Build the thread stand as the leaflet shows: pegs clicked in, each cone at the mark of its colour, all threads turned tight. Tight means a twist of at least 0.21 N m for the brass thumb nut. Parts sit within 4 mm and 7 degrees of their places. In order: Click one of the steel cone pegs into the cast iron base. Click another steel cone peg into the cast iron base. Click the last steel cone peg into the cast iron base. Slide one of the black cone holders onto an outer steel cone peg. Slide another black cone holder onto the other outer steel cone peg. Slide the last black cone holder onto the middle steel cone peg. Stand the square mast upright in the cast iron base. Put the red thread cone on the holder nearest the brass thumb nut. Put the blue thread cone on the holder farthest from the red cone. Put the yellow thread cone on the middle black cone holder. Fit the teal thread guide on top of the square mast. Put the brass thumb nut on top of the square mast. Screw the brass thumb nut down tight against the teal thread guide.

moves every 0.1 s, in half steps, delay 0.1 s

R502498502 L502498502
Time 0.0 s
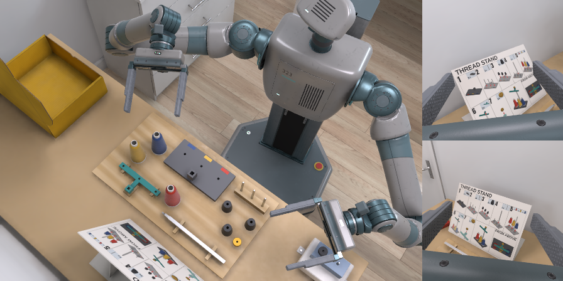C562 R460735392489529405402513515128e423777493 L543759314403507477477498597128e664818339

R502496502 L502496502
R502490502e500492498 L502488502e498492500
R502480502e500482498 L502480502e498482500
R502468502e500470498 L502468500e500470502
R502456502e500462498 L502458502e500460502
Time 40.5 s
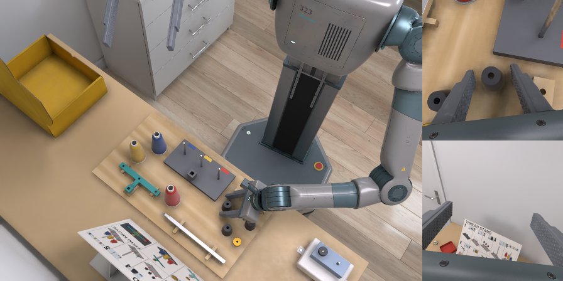C562 R460668392489529405402513515128e423709493 L514842365446582518532500595058e635784364

L504498502500500500460
L504498502500500500490
L502498502500500500490
L502496500500500500490
L502484500
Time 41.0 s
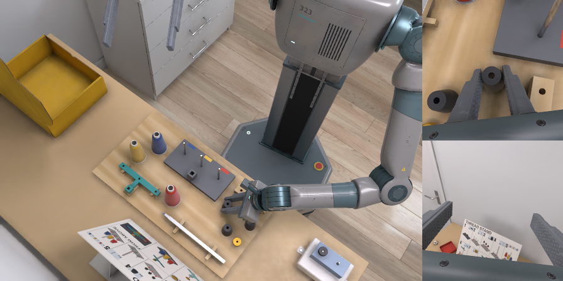C562 R460668392489529405402513515128e423709493 L514842365446582518532500595033e636783364

L502466502
L499440514e496496494
L495416528
L490396542
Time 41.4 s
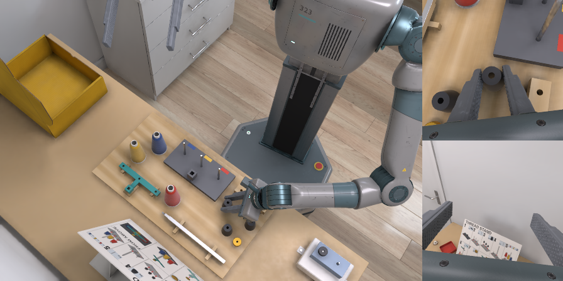C562 R460668392489529405402513515128e423709493 L514837365446582518532500595033e636783363

L486388553
L482392563
L481404575
L479432587
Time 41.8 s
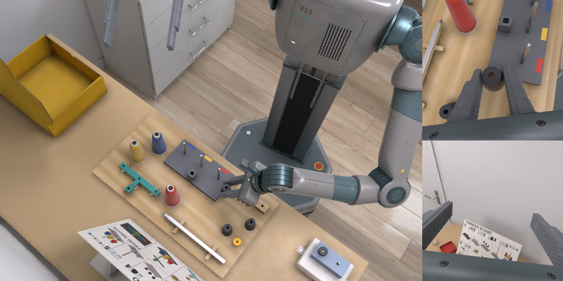C562 R460668393489529405402513515128e423709493 L511817375446582517531500595033e630781361

L477462591
L483496575
L490514548
L497518522
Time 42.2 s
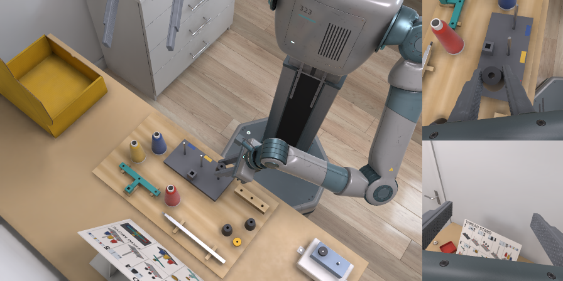C562 R460668393489529405402513515128e423709493 L507811388446582518532500595033e624783364

hold
hold
hold
hold
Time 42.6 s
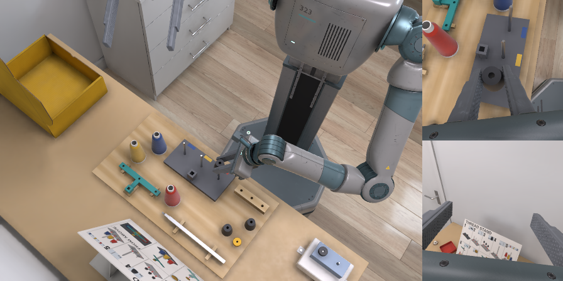C562 R460668392489529405402513515128e423709493 L507813390446582518532500595033e623784366

L504506502
L504514502
L504526502
L502534500
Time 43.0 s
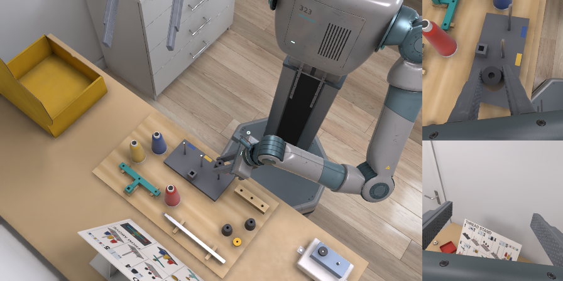C562 R460668393489529405402513515128e423709493 L507816391446582518532500595033e624785367

L502556500498500502500
L502576500
L504588502
L504584500
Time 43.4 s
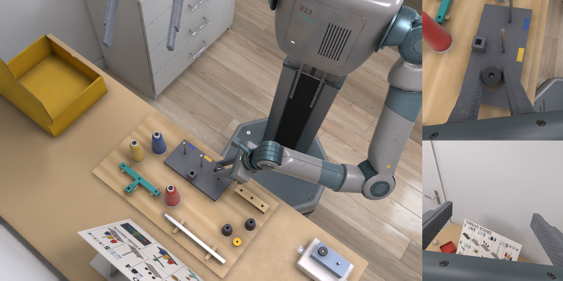C562 R460668392489529405402513515128e423709493 L507825391446582518532501595033e626787369

L504568500
L504548500
L504524500
hold
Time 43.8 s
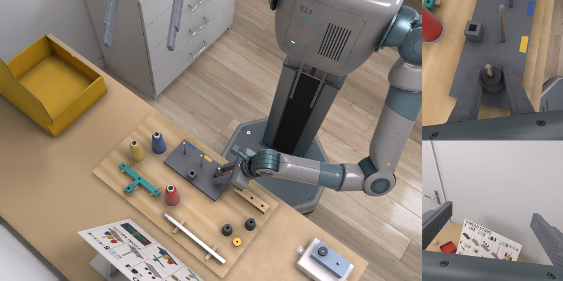C562 R460668393489529405402513515128e423709493 L507837391445582517532501595033e628789373

hold
hold
L502498502500500500525
hold
hold
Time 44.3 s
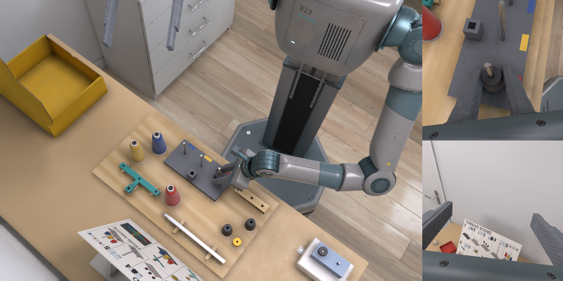C562 R460668393489529405402513515128e423709493 L507838390445582517532501595041e629790373

hold
L504496500
L510486498
L520472493
L535450481500498500500
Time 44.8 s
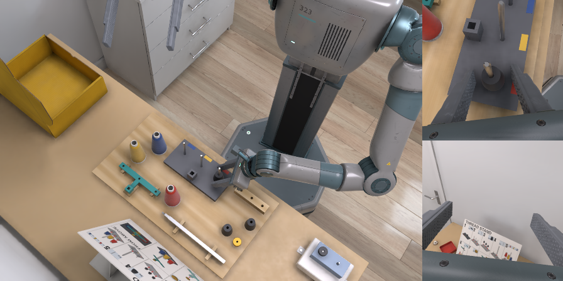C562 R460668393489529405402513515128e423709493 L507836390445582517532501595058e629790373

L549436464502496500500
L554438434502494500500
L551454406502490500500
L542476384500488502500
